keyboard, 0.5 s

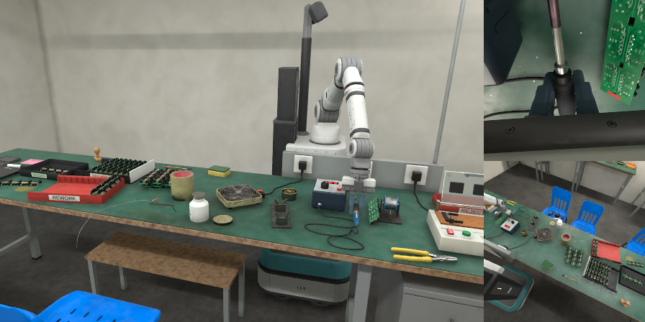R 409 538 1130, -6 98 -21, 95 -1 -30, 19. Base. Camera 569, 0 30 95, 100 0 0

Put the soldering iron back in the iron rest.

> a3 r23 s6 x19
